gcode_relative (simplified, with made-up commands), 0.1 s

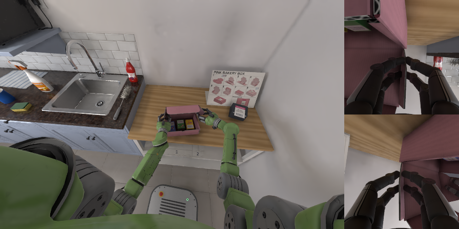R 659 -100 928, 67 65 -35, -73 66 -18, 2, tips 18 -10 147, 18 8 147, -18 11 147, -18 -8 147. L 584 145 922, 95 10 -29, -11 99 0, 0, tips 18 13 144, 18 0 143, -18 -4 144, -18 8 145. Base. Camera 106 12 1600, 60 10 -80, 17 -99 0

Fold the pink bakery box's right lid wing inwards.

T1 G91 G1 X0.0 Y0.0 Z0.0 A0.0 B0.0 C0.0 S0.0
T1 M100 (thumb) 0.0 12.7 -5.8
T1 M100 (index) 0.0 -15.4 -9.4
T1 M100 (middle) 0.0 -16.0 -9.4
T1 M100 (ring) 0.0 12.7 -9.4
